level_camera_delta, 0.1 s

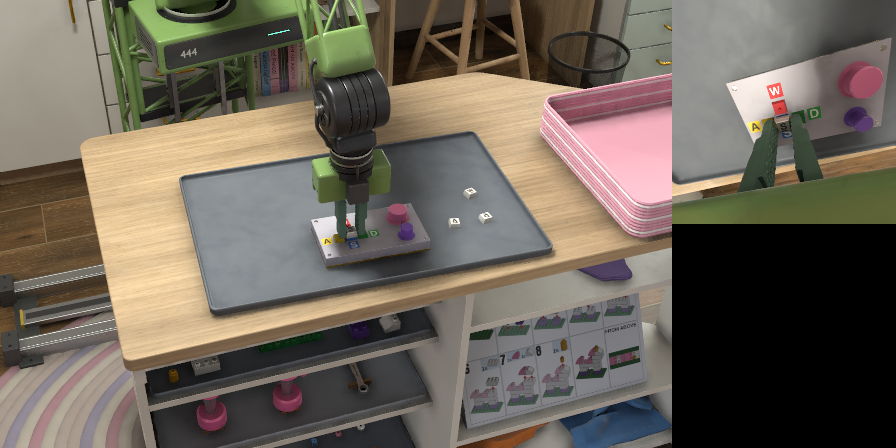R 21 969 1177, 0 100 0, 97 0 26, 19. Base. Camera 1004, 0 63 78, 100 0 0

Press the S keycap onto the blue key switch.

R500500500500500500512 B500500500
